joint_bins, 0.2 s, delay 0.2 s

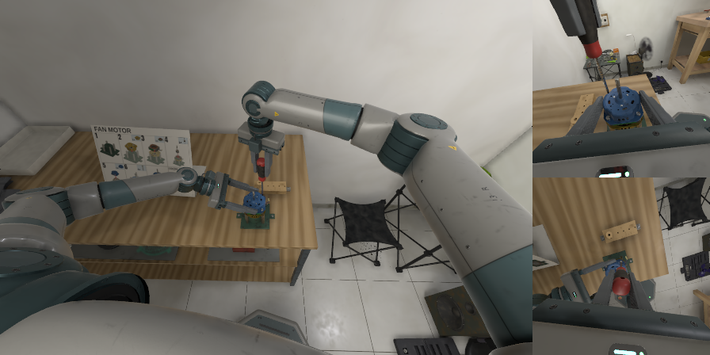R joints 82 -6 -89 77 -99 90 93, 569 167 1115, 0 0 -100, -18 -98 0, 31. L joints 31 58 -63 99 125 -33 96, 531 188 973, 23 -85 -47, -97 -26 0, 83. Torso joints 923. Base. Head 16 51. Camera 130 25 1643, 61 18 -78, 28 -96 0

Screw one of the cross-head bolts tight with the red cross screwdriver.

131 127 124 128 131 126 41 0 128 128 128 128 128 128 128 144 128 128 128 128 128 128
